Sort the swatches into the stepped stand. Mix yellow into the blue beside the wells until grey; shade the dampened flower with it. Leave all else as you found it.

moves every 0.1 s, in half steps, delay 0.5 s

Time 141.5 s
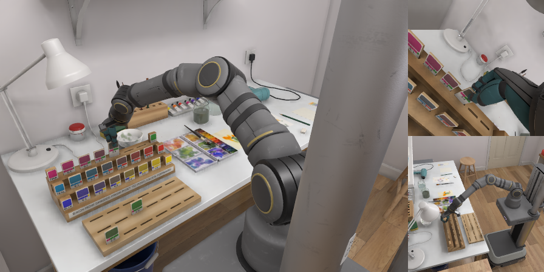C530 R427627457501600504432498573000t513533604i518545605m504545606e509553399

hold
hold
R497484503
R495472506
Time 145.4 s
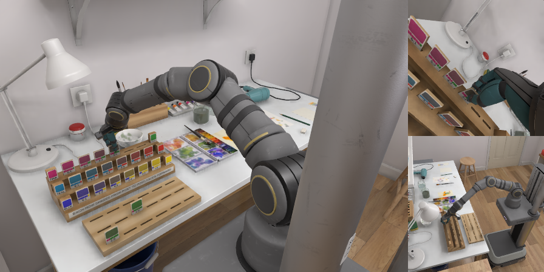C530 R427631456508599509433499574004t512531605i518548605m504548606e504554397

R525478396m500500499e531418458
R529510380496500504500
R531532371494500503500
R532540367494502503500
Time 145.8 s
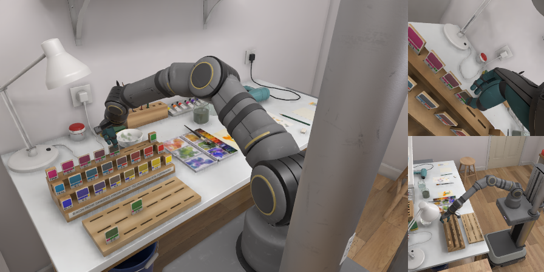C530 R427625456508599509433499574019t512524605i518555605m504555606e506551396

R532542367494502503500
R532542367494502503500
R532542367494502503500e495468452
R531542368493502505500
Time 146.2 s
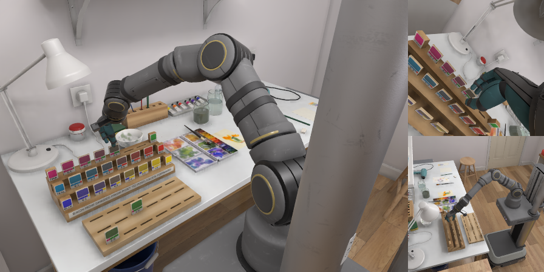C530 R430619442506599508433498574020t512523605i518556605m504555605e510539390

R531542368
R531542371494500503500
R530540376494500503500
R528536387494502503500
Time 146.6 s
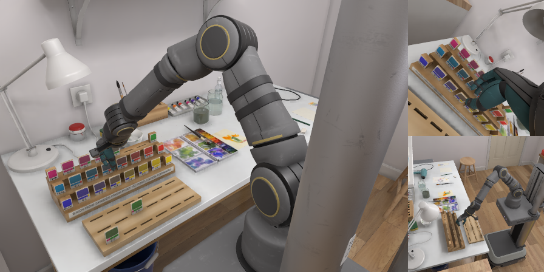C530 R435626421504600506433498574020t512523605i518556605m504555605e509529379

R521528408494502503500
R516520436
R508510464
hold
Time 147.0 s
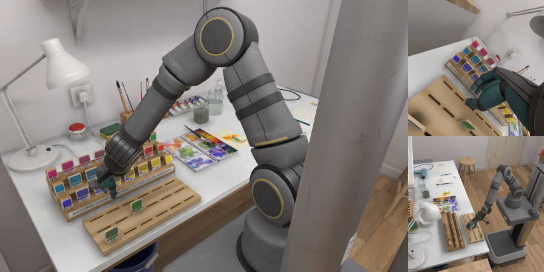C530 R440633399502600504434498575020t512523605i518556605m504555605e508526373

hold
hold
R501500501
hold
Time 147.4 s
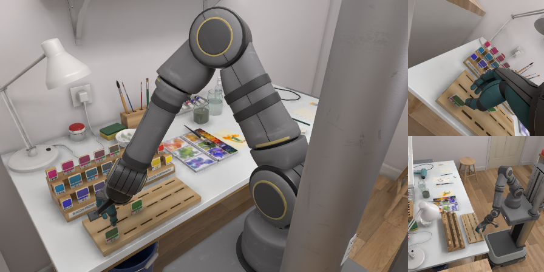C530 R443638382500600501434499575020t512523605i518556605m504556605e506526371

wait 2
R499516504t500504500i499498500m500498500
R497532506t500506500i499496500m500496500
R497540506t500506500i500496500m500496500
R499534504t500506500i500496500m500496500
R500522503t500505500i500496500m500496500
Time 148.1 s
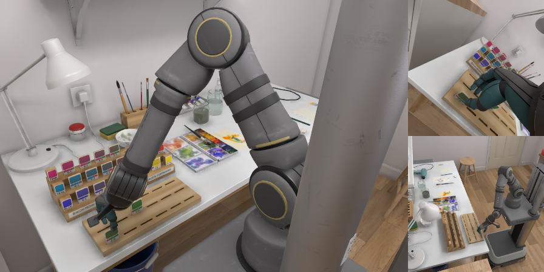C530 R444639380500600501434499575020t512523605i518556605m504556605e506526370

Rt500505500i500495500m500496500
Rt500506500i500495500m500496500
Ri500495500m500495500
Rt500502499i500498500m500499500
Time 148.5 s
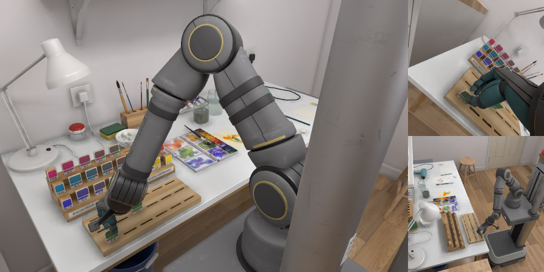C530 R443643381500600500434500575011t512528605i518552605m504552605e503529373

R500496503t501506497i500497498
R500482503t501511496i499495498m500499499
R500462503t501513495i499494497m500497498
R500432508i499493497
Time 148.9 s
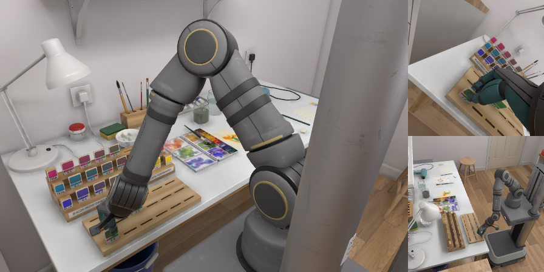C530 R443645381500600501434500575002t512533605i518547606m504548605e501531375

R498410523499500499500m500496498
R497410557
R491422592t502510496
R490440621
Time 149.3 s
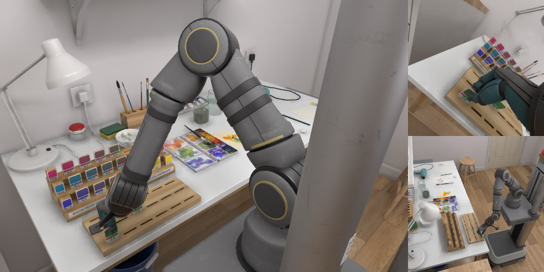C530 R443644381500600501434499575000t512535604i518547605m504548606e502531374

R489452636
R488460644
R489464645
R489464645
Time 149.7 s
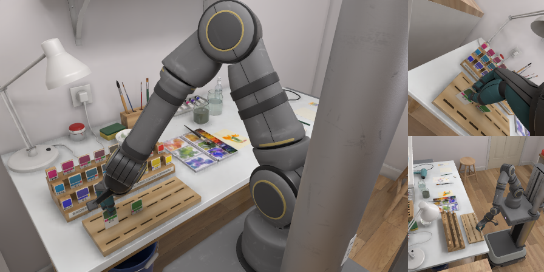C530 R443631386500600500434500576000t512535604i517547605m503548605e510523368

R489464645
R489464645e525548580
R489464642501498501500e525558582
R489464642
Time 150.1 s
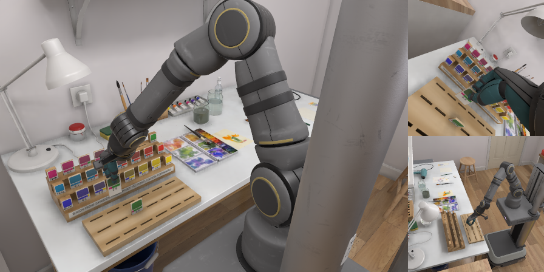C530 R441623408501600499435501576000t512535604i517547605m503547605e514522370

R489464642
R489468645
R490480638
R495522609
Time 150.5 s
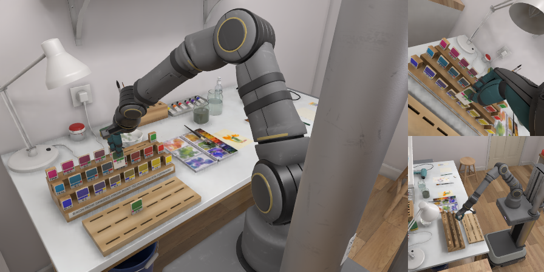C530 R439617431501600499435501576000t512535604i517547605m503547605e517528382

R497562571t501510497
R499576537
R498564514
R499538504
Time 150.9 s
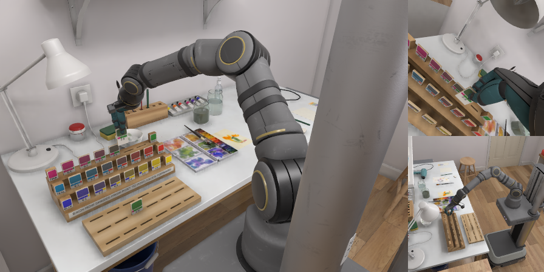C530 R436612454500600499434501575000t512535604i517547605m503547605e519540394

hold
hold
hold
hold
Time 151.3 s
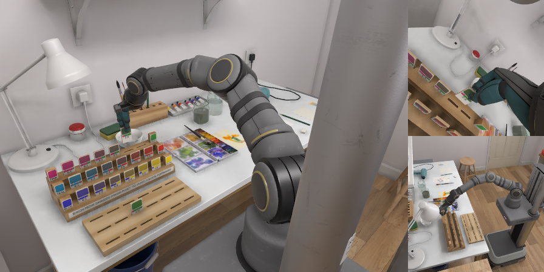C530 R436620466500600499434501575000t512535605i517547605m503547605e515553401

hold
hold
R501502499
R501506496501500501500
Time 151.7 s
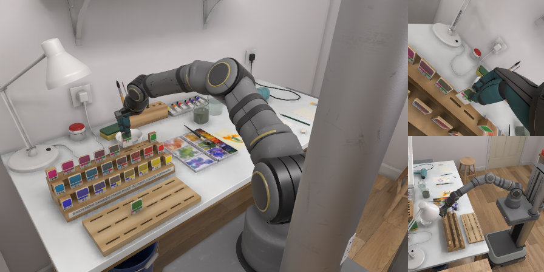C530 R436624467500600500434500575000t512535605i517547605m503547605e514555401

R504508493504500501500
R505510491
R504510490506500500500
R502512491
R503512494
R503514497
R503514500
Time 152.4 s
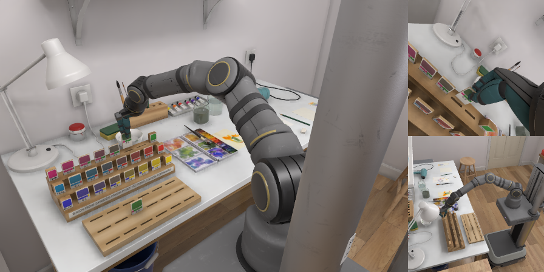C530 R436624466500600501434499575000t512535605i517547605m503547605e514554401

R500514500
R500514500
R500514500
R500510500t500510496i500493498m500496498
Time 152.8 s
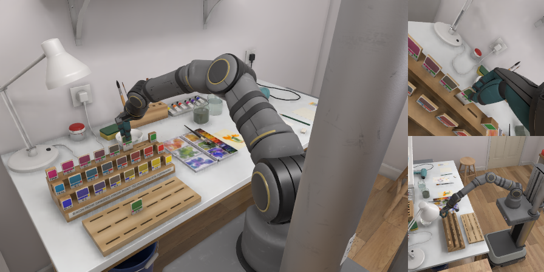C530 R436626465500600503434497575000t512535605i517547605m503547605e514552400

hold
hold
hold
R501502501t500507498i500496499m500497499
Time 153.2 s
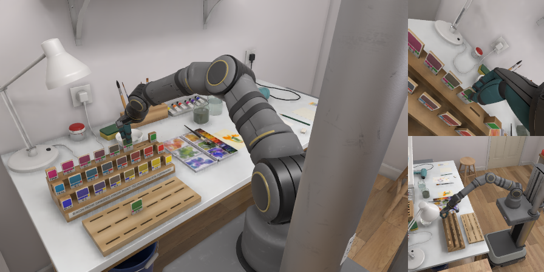C530 R437629465500600503434497575000t512535605i517547605m503547605e514553401

Rt500502500i500499500m500499500
R501502501t500499500i500501500m500501500
R500502500t500499500i500502500m500502500
Rt500498500i500502500m500502500
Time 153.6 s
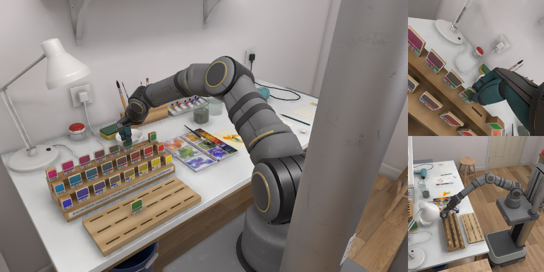C530 R436630465500600503434497575000t512535604i517546605m503547605e513554401

R500498500t500498500i500503500m500503500
R500494500t500492500i500506500m500507500
R503484500t501491500i500506500m500507500e509496502
R501458499m500504500e513484498
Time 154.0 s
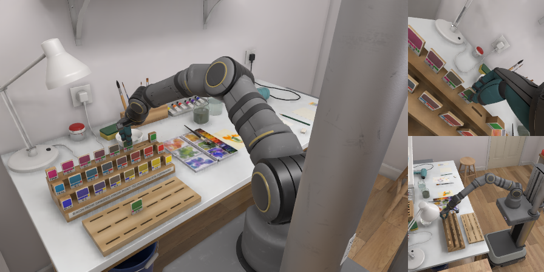C530 R437630465500600503434497575002t512533605i518548606m503548605e513554401

R503432494e520470493
R510426468
R520444437
R528480407
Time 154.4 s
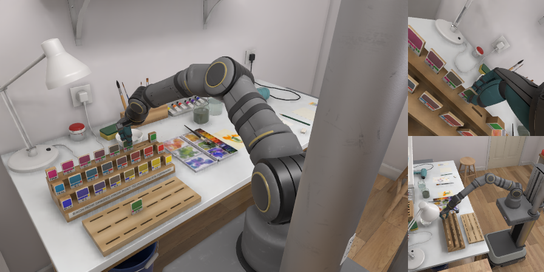C530 R436630465500600503434497575012t512528605i518552606m503553605e513554401

R535514391497502500500
R537538382
R539548381
R539550381496500499500e470446423
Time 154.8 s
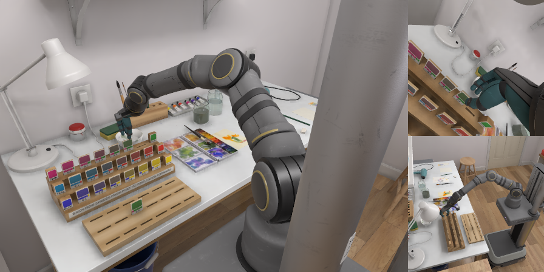C530 R437621462500600504434497575020t512523605i518555606m503556605e516549400

R539550381e471456428
R539552381
R539552381494502500500
R536548387
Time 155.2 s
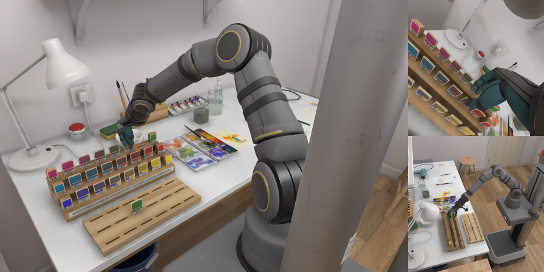C530 R442622445499600503434497575020t512523605i518555606m503556605e518535390

R531542398
R523532421
R516522444
R509512470
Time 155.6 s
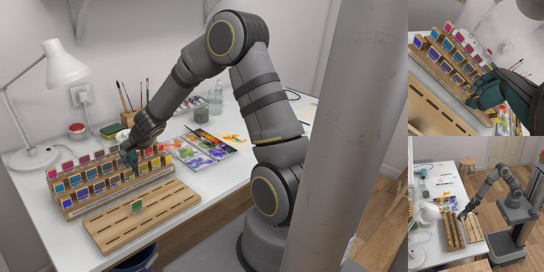C530 R449631425500600502434498575020t512523605i518555606m503556605e513527379

hold
hold
hold
hold
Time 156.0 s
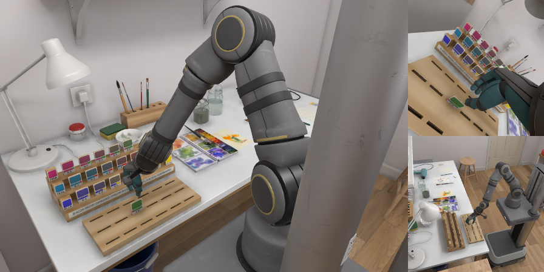C530 R454637409499600501435499576020t512523605i518555606m503556605e516526379

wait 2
R500516503499498499500t500507500i500494500m500495500
R499532501
R500540503t500507500i500493500m500495500
R499534501t500506500i500493500m500495500
R499522501t500506500i500493500m500495500
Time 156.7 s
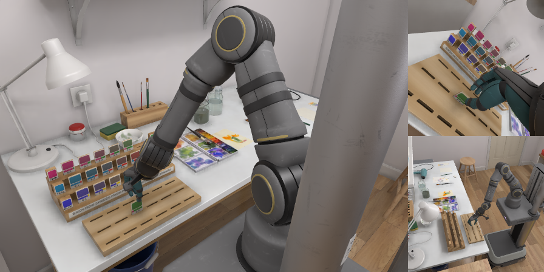C530 R454639406499600500435499576020t512523605i518555606m503556605e516526379

Rt500506499i500494499m500495500
Rt500502499i500497499m500495500
Rt501505499i500495499m501499500
Rt501510497i499493498m501499499
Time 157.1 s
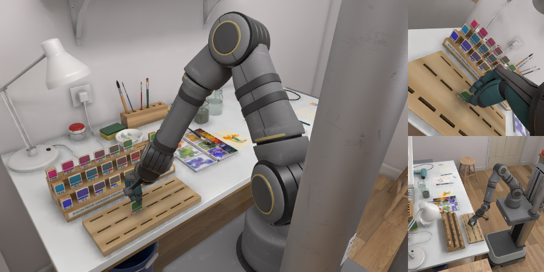C530 R454643407500600500434500575007t513530605i518549606m503551605e515529382

R501498501t501514495i499491497m501498498
R501484501t501515495i499490496m500497498
R501466501
R500438506t501513495
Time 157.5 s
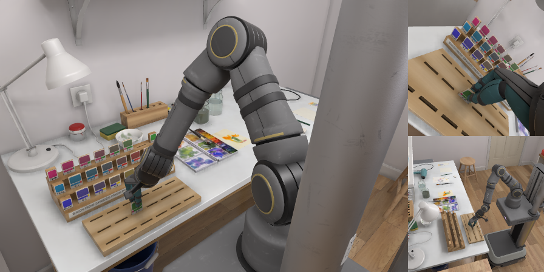C530 R454645407500600500434500575001t512532605i518545606m503546606e514531385

R498416517
R495412547
R491418578
R485434605
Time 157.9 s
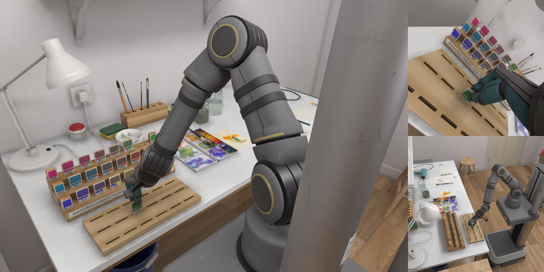C530 R454644407500600500434500575000t512533605i518545606m504546605e514531384

R483446620
R482456627
R483460631t503513496m500495498
R485460632
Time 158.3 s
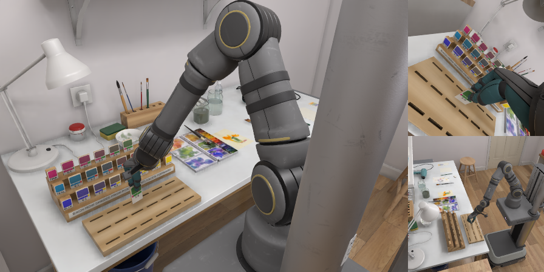C530 R454632411500600500434500575000t512533605i518544606m503547605e517524375

R485460632
R485460632
R486460634
R485464635
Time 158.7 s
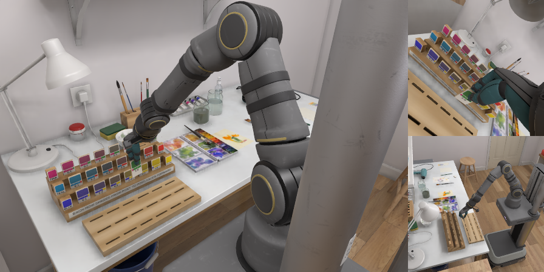C530 R451623430500600500434500576000t512533605i518544606m503547605e518524376

R486472631
R490510605
R493550572
R497566538
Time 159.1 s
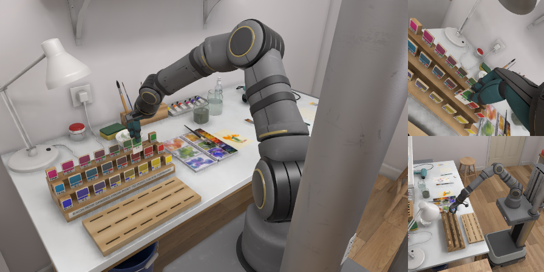C530 R448617451501600499434501575000t512533605i518544606m503546605e523534391

R498558517
R499536504
hold
hold
